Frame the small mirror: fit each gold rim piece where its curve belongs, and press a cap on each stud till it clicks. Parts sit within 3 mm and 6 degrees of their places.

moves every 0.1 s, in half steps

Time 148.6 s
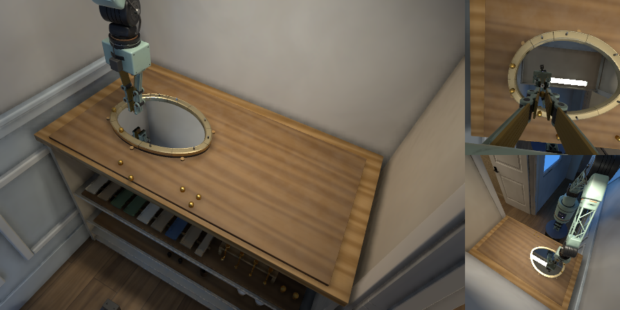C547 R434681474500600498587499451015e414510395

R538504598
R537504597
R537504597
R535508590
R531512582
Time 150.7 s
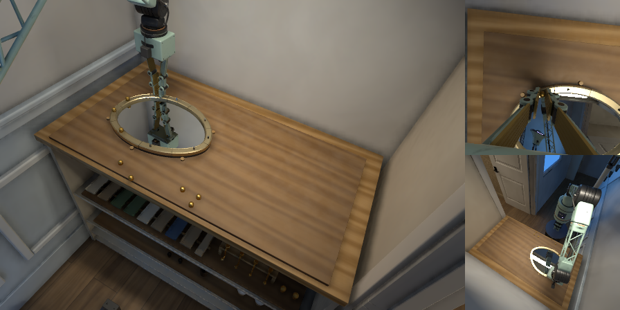C547 R448690509500600500587500451015e422540414

hold
R500500500
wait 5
R500500500500500500510
R500500500500500500509
hold
hold
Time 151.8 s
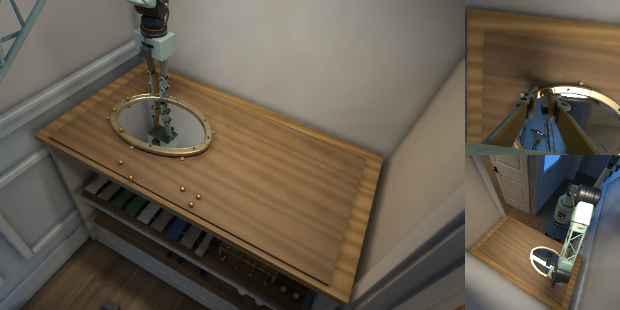C547 R448690509500600500587500451024e422540414

hold
hold
R500496500
R500486500
R500478500
R500476500
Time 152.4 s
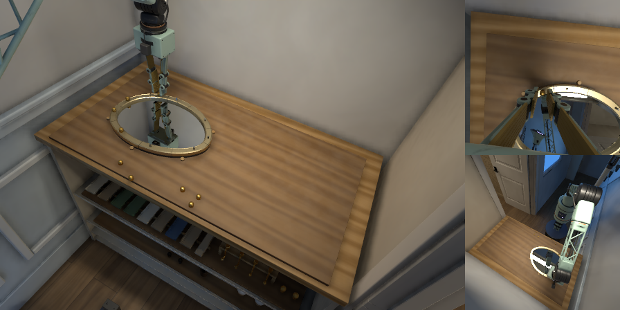C547 R448686509500600500587500451024e422538413

R500484500
hold
hold
R500500500500500500476
hold
hold
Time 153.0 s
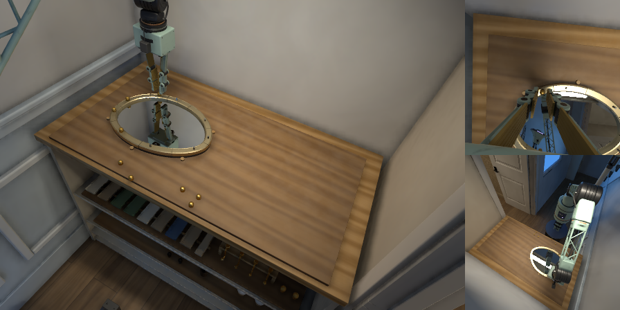C547 R448685509500600500587500451019e422537413

hold
hold
hold
R500502500
R500508500
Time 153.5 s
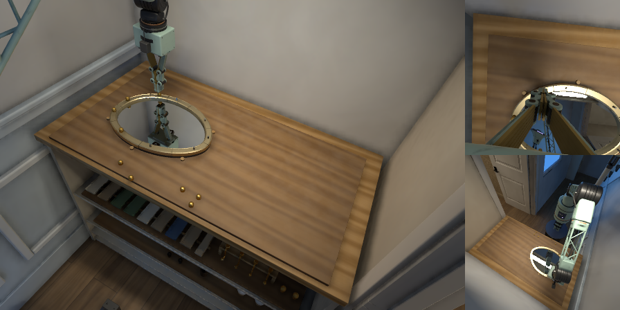C547 R448685509500600500587500451000e422537413

R500514500
R500518500
R500520500
R498520499
R498526499
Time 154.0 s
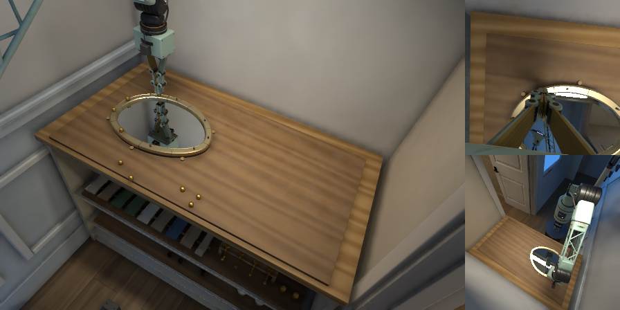C547 R448687509500600500587500451000e422538414

hold
hold
R500514500499500502526
R499500494
R496482476500500500500
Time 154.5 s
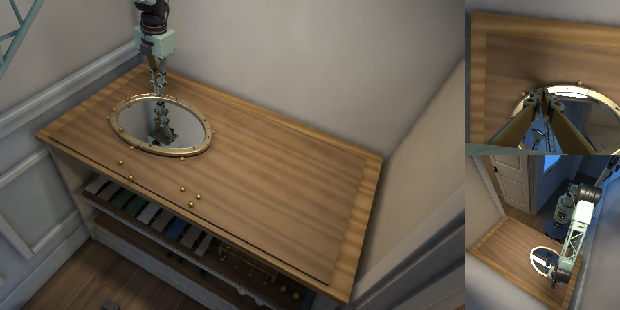C547 R448687509500600500587500451012e422538413

R490466453
R484464428
R481480407
R480494395
R480496395
